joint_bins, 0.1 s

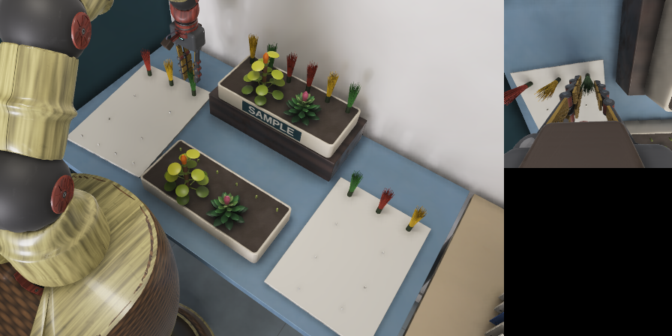R joints -24 49 35 52 0 43 24, 686 291 100, 0 0 -100, 1 -100 0, 27. Torso joints 377. Base. Camera -54 -436 1053, 48 32 -82, 58 -81 3

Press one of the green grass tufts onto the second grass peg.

128 127 128 128 128 129 128 0 128 128 128 128
